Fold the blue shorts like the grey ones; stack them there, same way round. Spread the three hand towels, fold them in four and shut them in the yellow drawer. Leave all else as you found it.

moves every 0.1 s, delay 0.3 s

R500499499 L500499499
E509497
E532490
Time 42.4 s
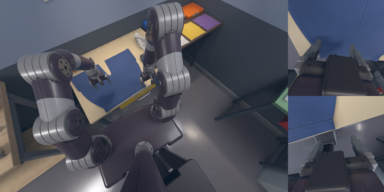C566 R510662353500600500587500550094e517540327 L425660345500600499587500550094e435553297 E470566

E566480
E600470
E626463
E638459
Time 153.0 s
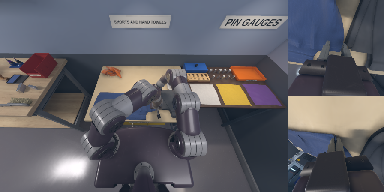C558 R518699380453588492588547500007e546594342 L526698345500596528600500500040e502580308 E500558

hold
hold
L499499499
hold
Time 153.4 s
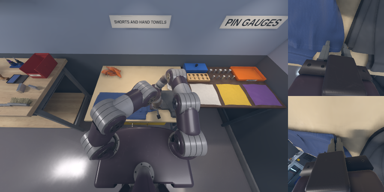C558 R518699380453588492588547500007e546594342 L526699345500596528600500500040e503581308 E500558

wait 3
L499500499
L499501499
L499501499
L499501499500500499491
hold
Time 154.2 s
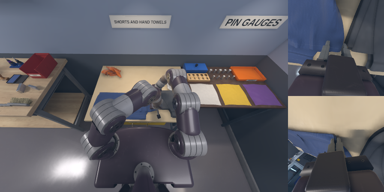C558 R518699380453588492588547500007e546594342 L526698345500596528600500500040e503581308 E500558

L500500499500500500500
L500500499
L499501499500500500490
hold
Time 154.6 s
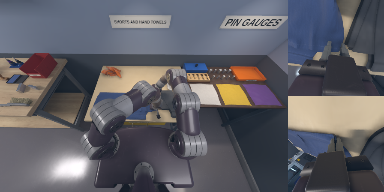C558 R518699380453588492588547500007e546594342 L526699345500596528600500500031e502581308 E500558

L499501499
hold
L499501499500500500490
L499501499500500500490
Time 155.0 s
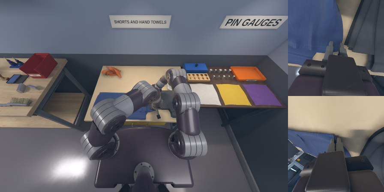C558 R518699380453588492588547500007e546594342 L526700345500596528600500500021e503582308 E500558

L499501499
L500501499
L500501499500500500494
L499500499500500500494
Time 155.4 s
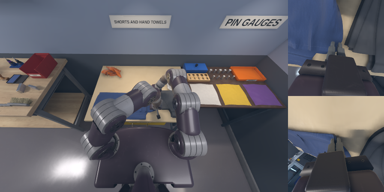C558 R518699380453588492588547500007e546594342 L526700345500596527600500500011e503582308 E500558

hold
hold
hold
L499501499
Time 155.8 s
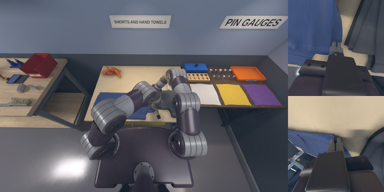C558 R518699380453588492588547500007e546594342 L526700345500596527600500500004e503583308 E500558

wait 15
L498500499
hold
L499501499
hold
hold
hold
hold
hold
L498501499
hold
hold
hold
hold
hold
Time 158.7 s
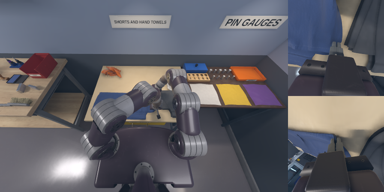C558 R518699380453588492588547500007e546594342 L526700345500596527600500500003e503582308 E500558

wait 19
R499493499500500499500 L498495499
R499487499 L498487499500500499500
R498480499501500498500 L497479499
R496476499501500497500 L495474498501500499500
R495474498501501497500 L494471498501500499500
R494475498501501498500 L493471498501500499500
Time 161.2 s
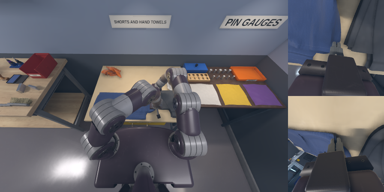C558 R518696380454589492589546499007e546591341 L526697345501596527600499500003e502580308 E500558

R494475499501500498500 L492472499500500498500
R492476500501500497500 L491473499
R490476500501500497500 L489474499500500499500
R488476499501501497500 L487474499501500499500
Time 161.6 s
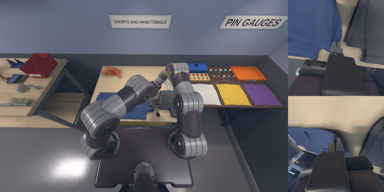C558 R516686380458590495591542499007e544582339 L523685345503596529600497499003e498570305 E500558

R487477498501501498500 L485474499
R485477499502500498500 L483474499500500499500
R485478499502500497500 L482476499500500499500
R484480499501500497500 L482478499500500499500
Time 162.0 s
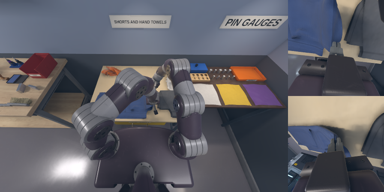C558 R512676380462592496592538499007e541573335 L519674345505596529600495499003e492560303 E500558

R484481499501500498500 L482479499500499499500
R483481499501501498500 L481480500500499498500
R482482499501501497500 L480481499
R482483499501500497500 L479481499501500499500
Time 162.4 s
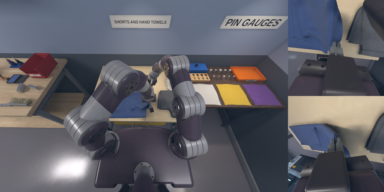C558 R506668380465594499594535500007e536567331 L512664345507595529600493499003e485551300 E500558

R481483499502500498500 L478482499
R480484498502500498500 L477482499500500499500
R479485499501500498500 L476483500500500499500
R479486499501500498500 L476485500
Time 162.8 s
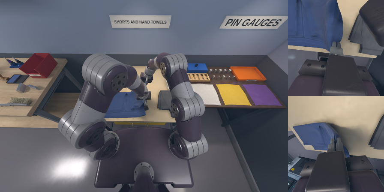C558 R498661380469595501595531500007e532563328 L503656345510595530600490499003e478543298 E500558

R482488499501501498500 L479488500
R486491499 L484491499500500499500
R492495499501500499500 L491495499
hold
